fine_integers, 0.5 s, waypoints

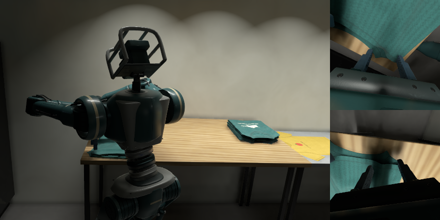R 507 -44 54, 0 0 -100, 97 -22 0, 62. L 371 40 53, 0 -1 -100, -97 23 0, 62. Base. Camera -958 658 695, 73 -62 -28, -63 -78 7
50724,-4442,5407,24566,19542,68,6175,37063,4035,5293,19514,-24560,45,6204,0,0,0

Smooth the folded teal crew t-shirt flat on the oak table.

48279,-8558,5218,24568,19540,67,6175,35182,744,4991,19516,-24557,46,6204,0,0,0
